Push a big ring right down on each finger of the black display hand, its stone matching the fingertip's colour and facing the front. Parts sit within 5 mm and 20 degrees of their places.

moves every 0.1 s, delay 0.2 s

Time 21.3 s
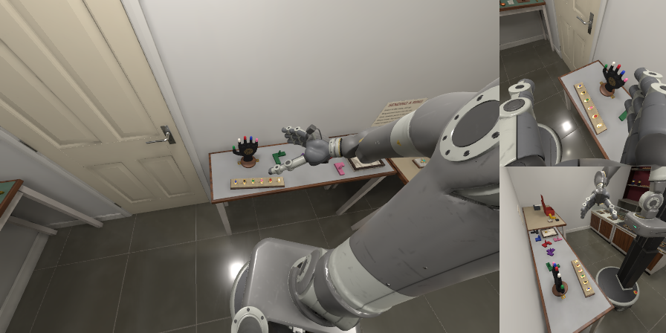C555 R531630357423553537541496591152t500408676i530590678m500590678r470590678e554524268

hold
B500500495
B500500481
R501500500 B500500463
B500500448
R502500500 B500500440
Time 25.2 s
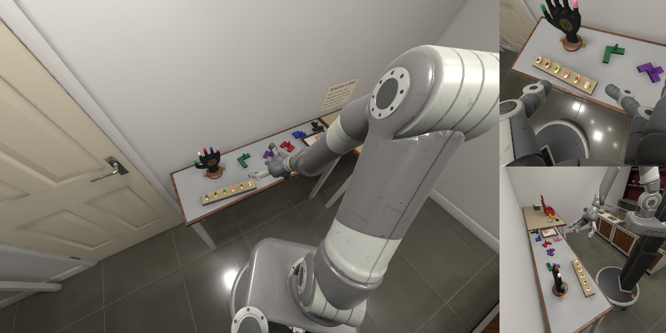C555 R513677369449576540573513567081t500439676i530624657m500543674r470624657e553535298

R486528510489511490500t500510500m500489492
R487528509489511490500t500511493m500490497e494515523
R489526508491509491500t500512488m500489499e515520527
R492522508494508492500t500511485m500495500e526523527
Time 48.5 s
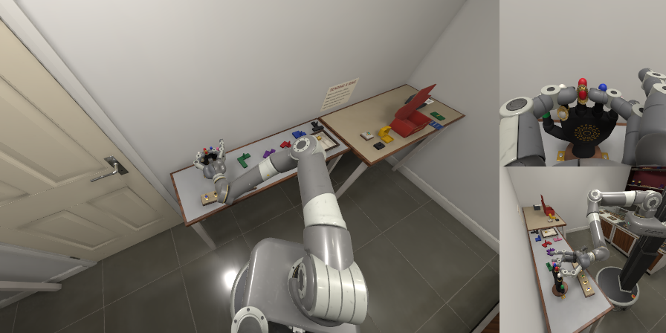C555 R442681400454500589589498546017t500479658i530596676m500519661r470594676e552621348

Ri500516489r500516489
R500498501t500500501i500513490r500513491
Ri500509493r500510492
Rt500501500i500506495r500506495
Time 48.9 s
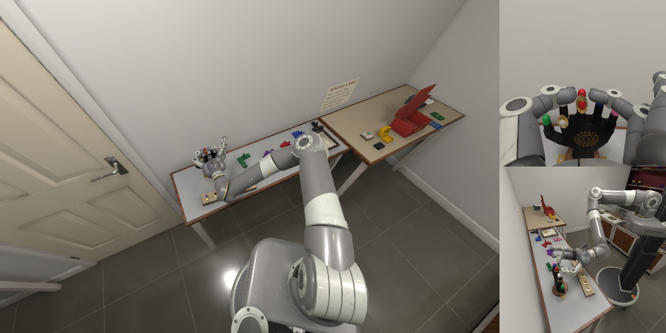C555 R442678401454500589589498546016t500479657i530617663m500518660r470615664e553619348

Rr500502498
Rr500503497
R499500501t500505500m500495500r500504496
R499501502r500504496
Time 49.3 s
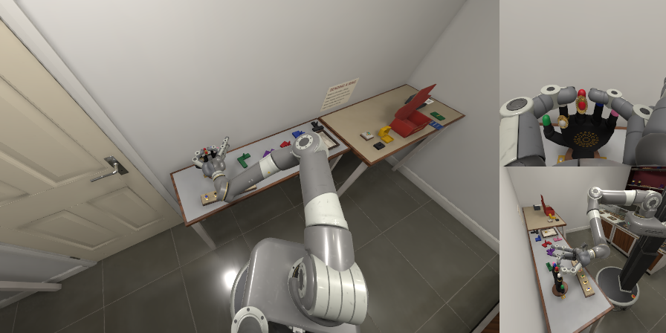C555 R442678401454500589589498546016t500479658i530624657m500518660r470621661e553619348

R499502502m500495500
R499504501t500501499m500498499
R500505500t500504498i500495504m500492496r500502498
R500507500t500500499i500499500m500498499r500505496
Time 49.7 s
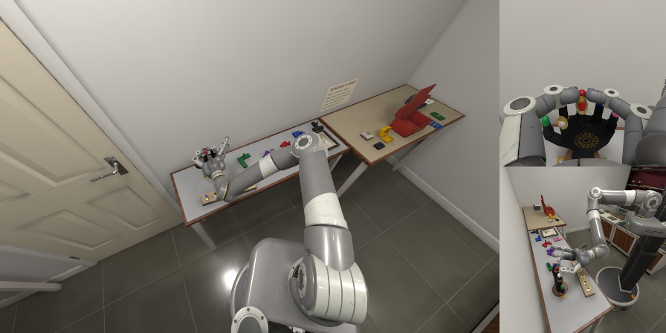C555 R442679402454500589589498546006t500484658i530624657m500513660r470620661e552620348

R500509501t500501499i500497503m500497499r500503498
R500512501i500495504r500501499
R500514501t500502499i500493505m500497499r500497502
R499514501t500502500i500494505r500495504
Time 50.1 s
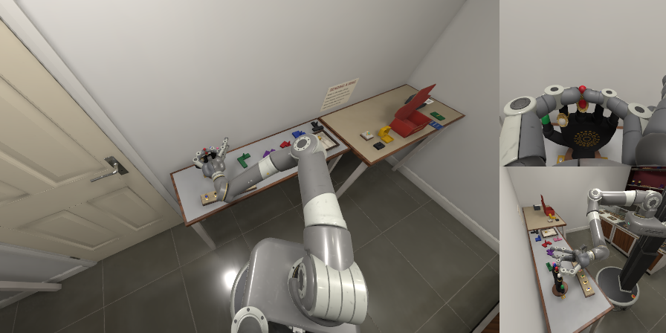C555 R441681402454499589589498546003t500484657i530622659m500511658r470621660e551622349

R500514500i500493505r500493505
R500514499i500493505r500493505
R501513498i500495503r500494504
R501511499i500496502r500494504
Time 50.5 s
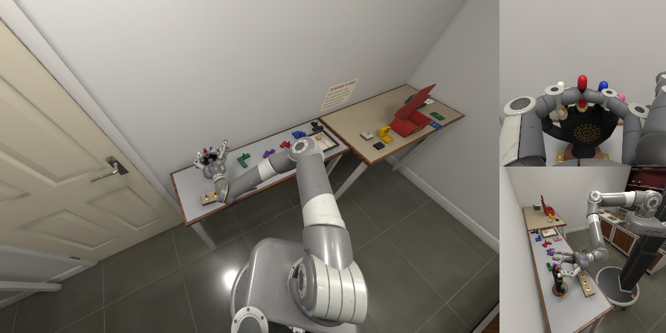C555 R442686402454500589589498546003t500485657i530613666m500511659r470615665e550626349

R500508500i500496502r500494504e496502500
R499507500i500495503r500494503
Ri500495503r500495503
Rt500501500r500496502
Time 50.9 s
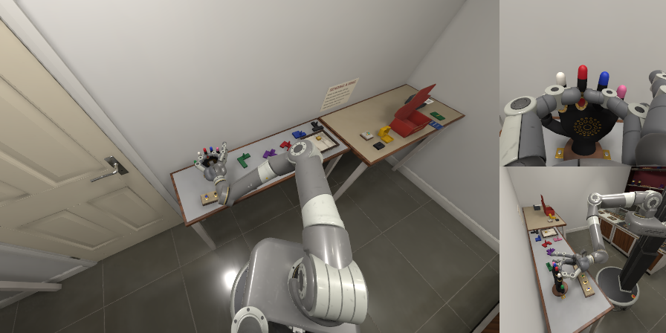C554 R442689401454499589589498546003t500485657i530607670m500512659r470608670e549627349

hold
R500503499t500501500i500500501m500498499r500499500
R502499497t500499500i500501499m500499500r500502499
R505494491t500498500i500501499m500502500
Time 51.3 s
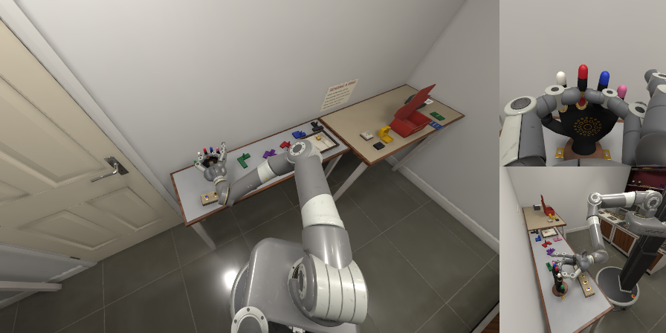C554 R442689401454499589589498546004t500485657i530603672m500512659r470603672e550627349

R510488483t500497500m500503500
R516487476497500499500t500496499i500504498m500506500r500503498
R521491475491500497500t500496500i500512493m500506500r500511493
R521496477486501495500t500496500i500514491r500514491
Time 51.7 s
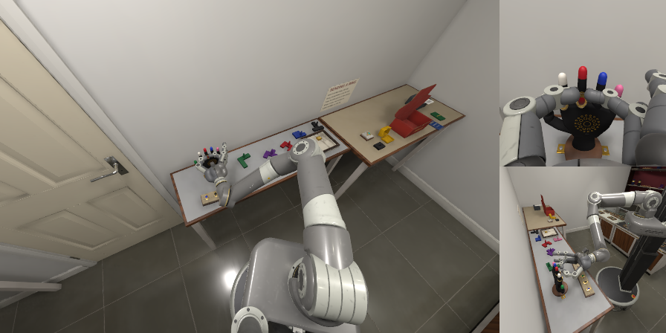C555 R447685394454502589589499546009t500482657i530605671m500515660r470605671e555625348

R519499481484501493500i500513490r500513491
R516502484483501493500i500509492r500508493e512464496
R515504486483501493500t500499501i500506495r500505496
R514505488483501493500i500504497r500504496
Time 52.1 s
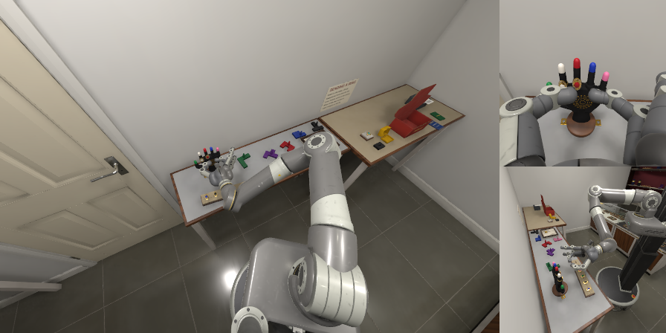C555 R454685386456523587589501545017t500479657i530619662m500519660r470620661e564612347

R515507488483501493500
R514508489483501493500r500505496
R514509490483501493500
R513509490483500493500r500503497
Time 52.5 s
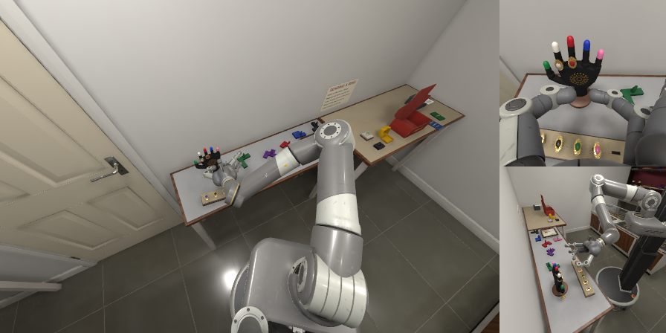C555 R461689380461548579590503543018t500478658i530625657m500519660r470621660e567597343

R513511491482500493500
R513512492482501493500
R512512492483501492500e494477492
R511513493483501492500e492480493
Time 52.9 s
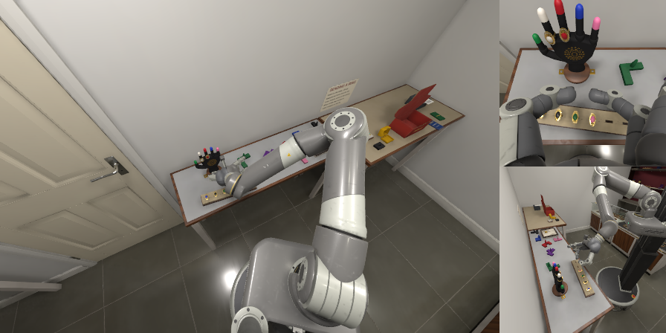C555 R467695375469573561591505541018t500478658i530624657m500519660r470625657e567584339

R510515494483501493500
R510516495483501493500
R509517496482501493500
R508518497482501493500
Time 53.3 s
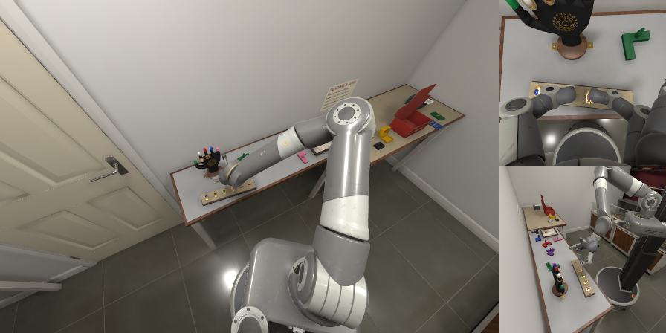C555 R472700372477587544592505538018t500478658i530624657m500519660r470625657e563577337

R508521498483500493500
R507525497485500494500
R506530497488501495500
R504529498493500497500e497527511
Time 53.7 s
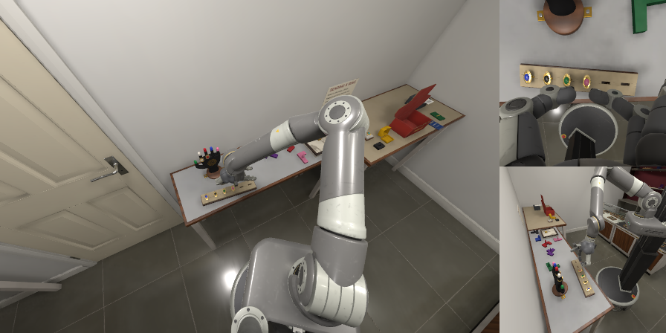C555 R476709371486597520593505536018t500478658i530624657m500519660r470625657e559581340

R502522500497500499500
R501513501
R500505500
hold
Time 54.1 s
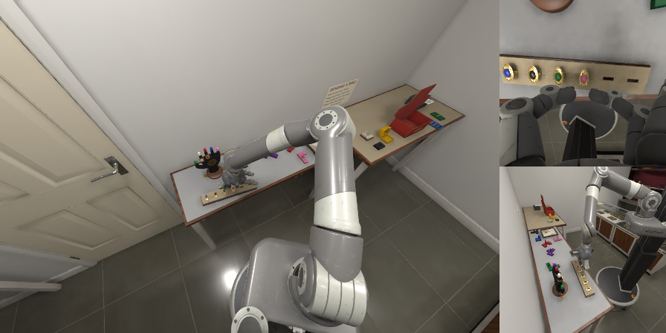C555 R477721370490599511594506535018t500478658i530624657m500519660r470625657e558590343

hold
hold
hold
R499505502
R498511504
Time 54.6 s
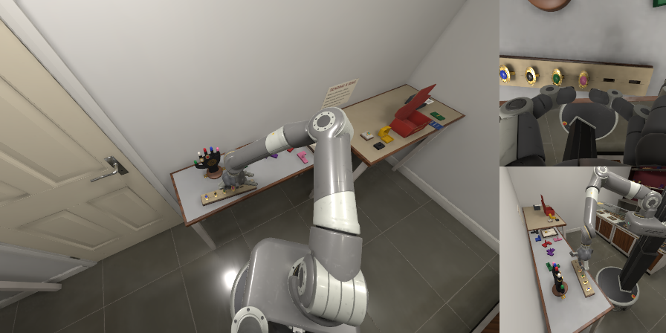C555 R477721370490599511594506535018t500478658i530624657m500519660r470625657e558590343

R498516505
R499517504
R499514501
R499509500
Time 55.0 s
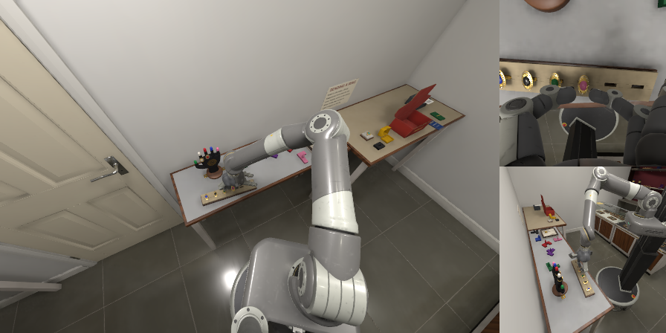C555 R476727372490599511594505535018t500478658i530624657m500519660r470625657e556595345

R500504500501500499500
hold
R500500500500500500500
hold
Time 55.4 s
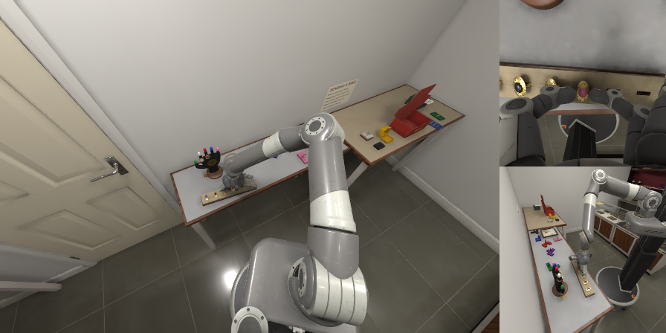C555 R476730372491599512594505535018t500478658i530624657m500519660r470625657e554597345

hold
Rt500505500m500496501
hold
Rt500505500m500495500
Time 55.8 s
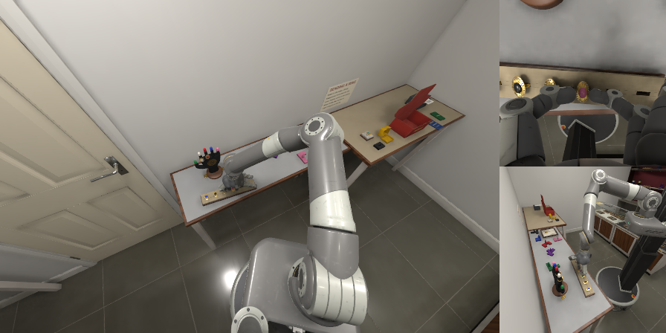C555 R476730372491599512594505535018t500478658i530624657m500519660r470625657e555597345

Rt500500499m500499499
Rt500503497i500498501m500492495r500497503
Rt500508495i500495504m500486492r500493506
Rt500511493i500493506m500482489r500493506
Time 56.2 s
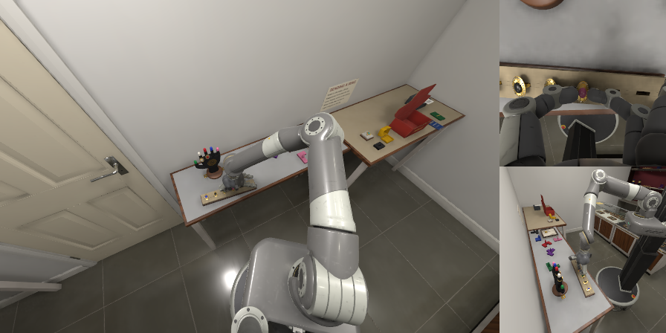C555 R476730372491599512594505535012t500481658i530624657m500517660r470625657e555597346

Ri500492506m500482490r500492506
Rt500513493i500492506m500481490r500492506
Ri500492506r500492506
R500499500t500513492i500492505r500492505
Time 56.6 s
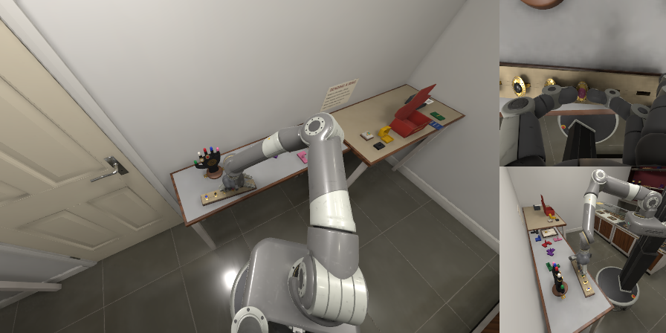C555 R476730372491599512594505535012t500480659i530615665m500516660r470617664e555597346

R500495500i500492505m500482490r500492505
R500490500i500492505r500492505e507495498
R500483500i500492505r500492505
R500476501502500501500r500492505
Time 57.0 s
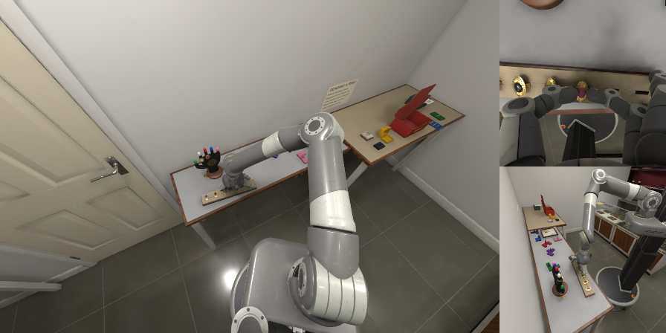C555 R476728372491599512594504535012t500480659i530606671m500515660r470609669e555595345

R498470503506500503500i500497501r500492504
R498467504511500505500e509472489
R499470504514500506500i500499500r500496502
R499476504516499507500i500497501r500496502
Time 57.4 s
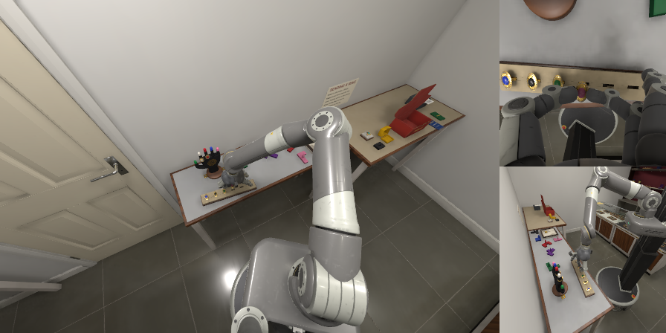C555 R475717373488598518593505535012t500480659i530599675m500515660r470599674e559585341

R497480505516499507500i500496502
R496480506516500508500
R496480507517500508500
R496481508517499508500
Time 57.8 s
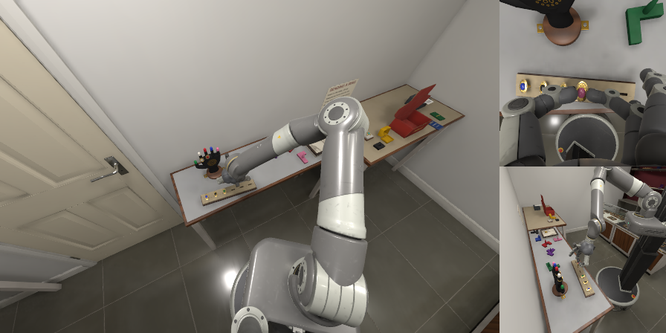C555 R474705376477587543592506538012t500480659i530596676m500515660r470595676e563578338

R495482510517499508500
R495482511517500507500e520526505
R495483511517500507500e517528505
R495484512517500508500
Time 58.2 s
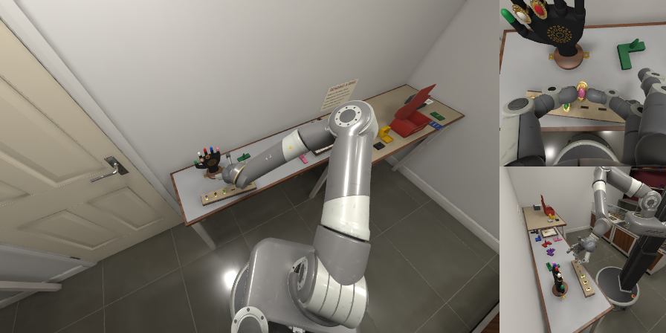C555 R472698380468573560591507540012t500480659i530595676m500515660r470595676e571585339

R494484512517500508500
R494484513517500508500
R494486514518500508500t500514491m500483491
R494487515518500508500
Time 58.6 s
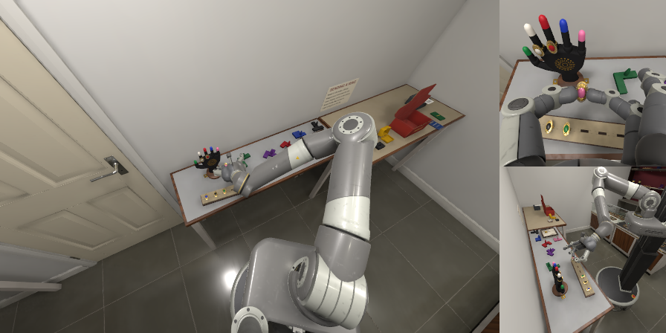C555 R469689385461552576590507542012t500480659i530595676m500515660r470595677e576596340

R493488516517500507500
R493489517517500507500
R492489518517500508500
R491489521517500507500
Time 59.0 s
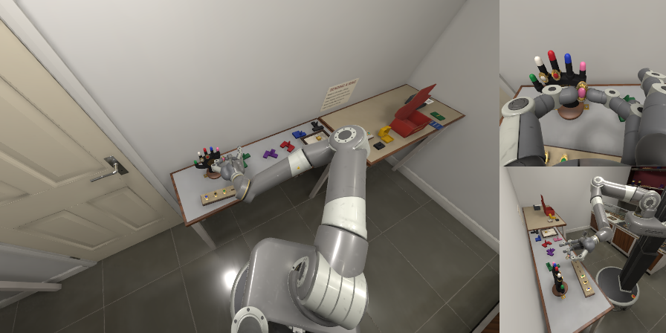C555 R466682392456526586589506544012t500481659i530595676m500516660r470595677e577610343

R488491524514500506500
R486493526509500504500
R489498522505500502500
R493502516
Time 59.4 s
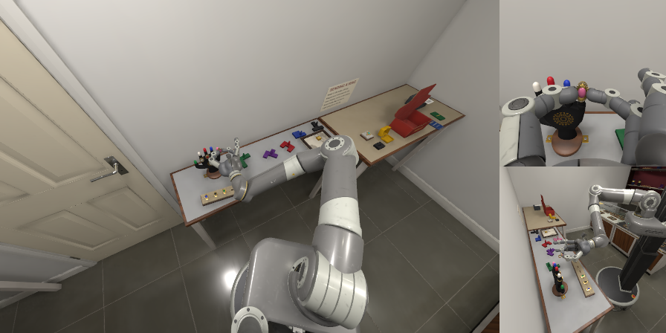C555 R460677403454502589589505546012t500481659i530595676m500516660r470595677e573620344

hold
R499501502
R500500500
hold
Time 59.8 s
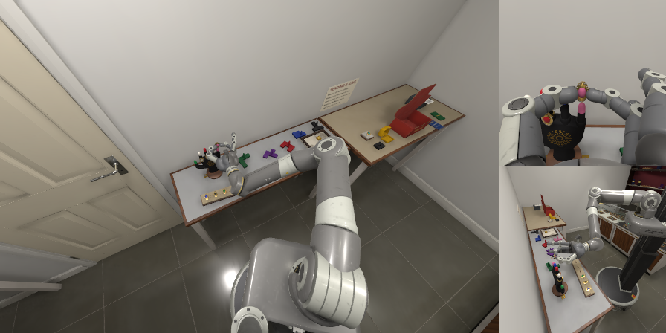C555 R458677407454499589589505546012t500481659i530595676m500516660r470595677e571621345

hold
hold
R501500500
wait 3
R499508501
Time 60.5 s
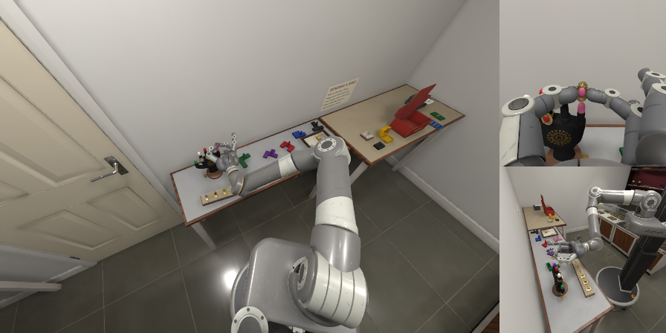C555 R458677408454500589589505546012t500481659i530595676m500516660r470595677e571621345

R498516502
R498518502499500501500
R499517501
R499515499e493509501
R499513499
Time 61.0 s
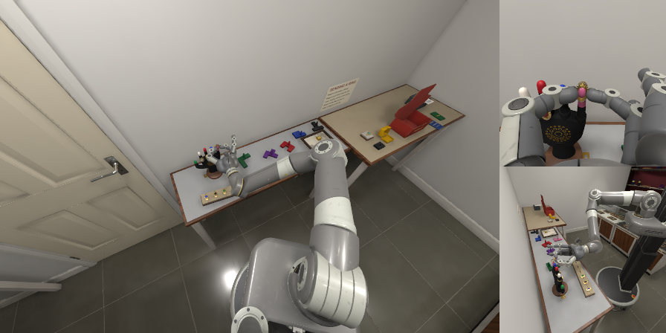C555 R458684408454500589589506546012t500481659i530595676m500516660r470595677e569626345

R499514500
R499515500
R499511500
hold
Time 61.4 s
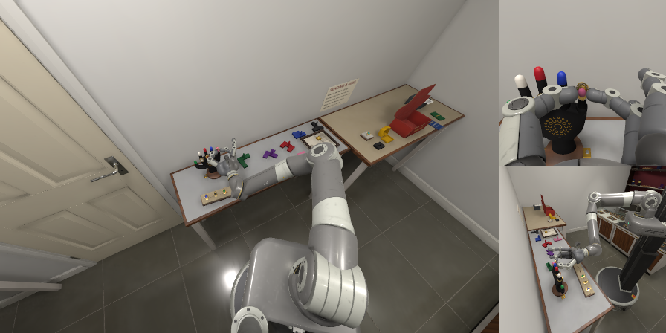C555 R457690408454500589589506546012t500481659i530595676m500516660r470595677e567630346

hold
hold
R500498501t500507495m500491496
R501495501t500499500m500499500
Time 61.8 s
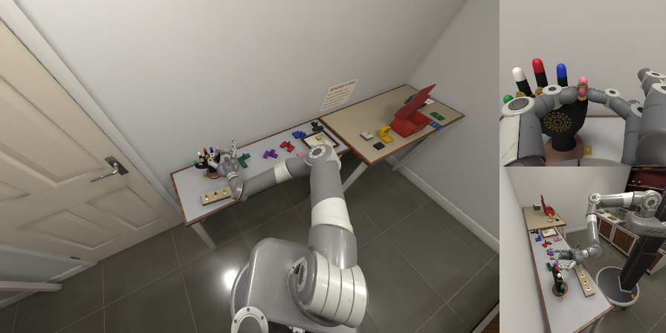C555 R457691408454500589589506546012t500481659i530595676m500516660r470595677e567631346

R501494501t500498500m500501500
R500495500t500497500m500503500
R500492500
R501488500t500499500i500514492m500502500r500515492
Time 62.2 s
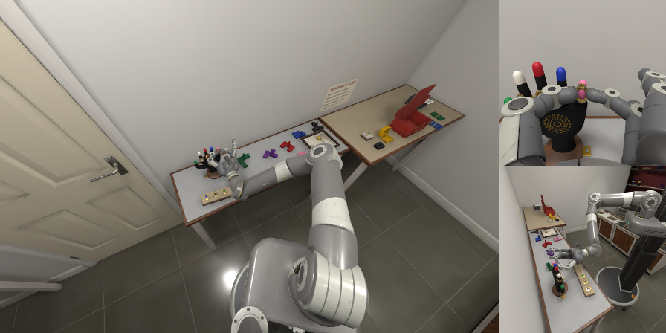C555 R457689408454500589589506546015t500479659i530595676m500517660r470595677e567629346

R501487501i500522487r500520488
R500490501t500501499i500523486r500520487
R500495501i500515489r500516489
Ri500508493r500511492
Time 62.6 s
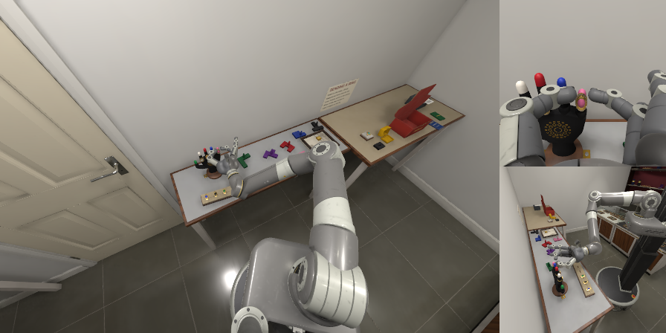C555 R457685409454500589589506546017t500479658i530615665m500519661r470612666e569626346

Ri500505496r500507495
Ri500503497
R499500500t500504500i500506495m500495500r500501499
R499501501t500505500
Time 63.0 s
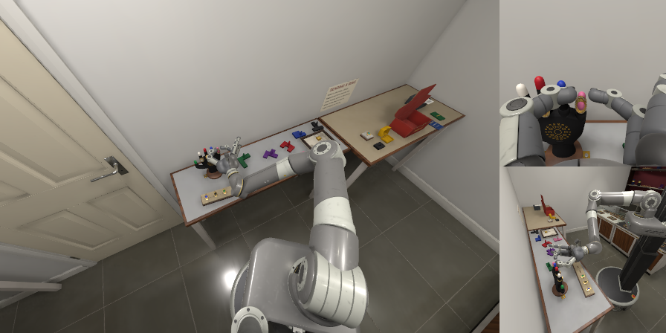C555 R458684409454500589589506546016t500479658i530620661m500519661r470623659e569625345

R499502502m500495500r500502498
R499503502t500499500i500503497m500499499
R499504501t500502498i500500499m500494497r500500499
R499506501t500502500i500501499m500499500r500502498
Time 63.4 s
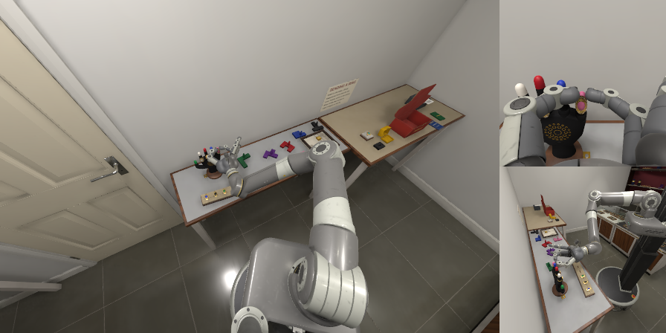C555 R457685409454500589589506546007t500483658i530623658m500514660r470622659e568626346

R500508501t500502499i500502498m500496499r500502498
R500510500t500503498i500499501m500494497r500499500
R499513500t500501499i500496503m500496498r500497503
R500513499t500502499
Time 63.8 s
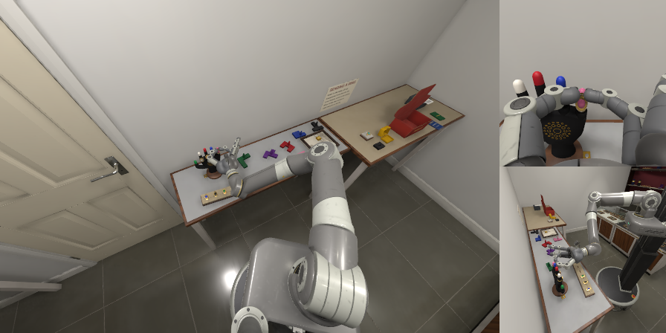C555 R457689410454500589589506546003t500484657i530619662m500511659r470617663e567628346

R501512498i500497502m500497499r500499500
R501511498i500495503r500499501
R500511499i500494504r500496503
Ri500493505r500494504
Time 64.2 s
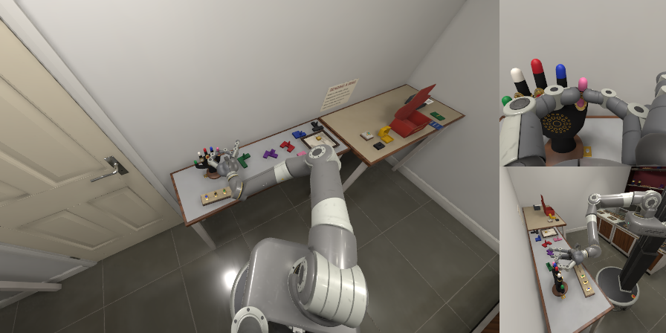C555 R457693409454500589589506546003t500484657i530613666m500510659r470616664e567632346

R500506500i500492505r500497502
Rr500501499
Rm500498500
R500505500t500501500m500499500r500504497
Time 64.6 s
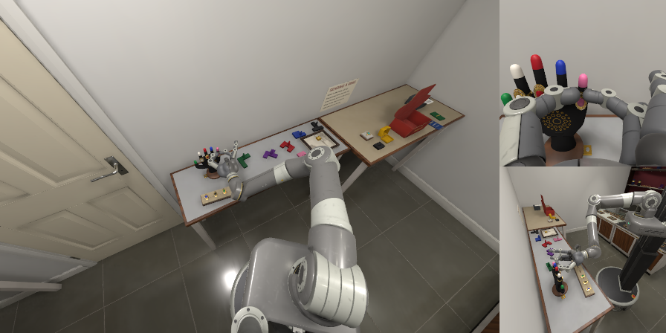C554 R457693409454499589589506546003t500484657i530605671m500510659r470608670e566633346

R501501498i500501500r500502499
R503497494t500499500i500502499m500501500r500501500e502495500
R505491486t500498500m500502500
R506486477499500499500t500497499m500503499
R504487469496501497500t500495500i500504497m500506500r500504497
